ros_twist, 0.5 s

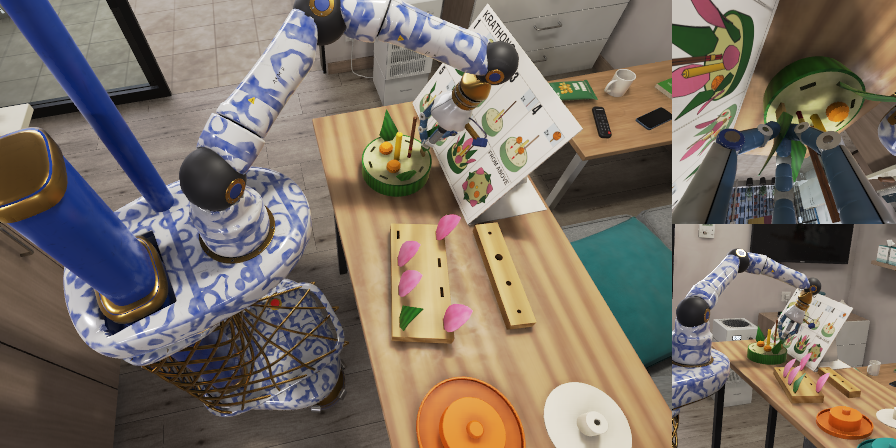R 543 5 93, -22 32 -92, -90 30 31, 2, tips 0 -13 147, 6 3 145, -6 3 145. Base. Camera 55 -512 795, 23 49 -84, 88 -48 -4

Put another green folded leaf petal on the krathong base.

twist: {linear: {x: 0.000, y: 0.000, z: -0.031}, angular: {x: 0.00, y: 0.00, z: 0.00}}
gripper: {position: 0.000}
thumb: {thumb_x: 0.000, thumb_y: 0.000, thumb_z: 0.000}
index: {index_x: 0.000, index_y: 0.000, index_z: 0.000}
middle: {middle_x: 0.000, middle_y: 0.000, middle_z: 0.000}
cmd_vel: {linear: {x: 0.000, y: 0.000}, angular: {z: 0.000}}
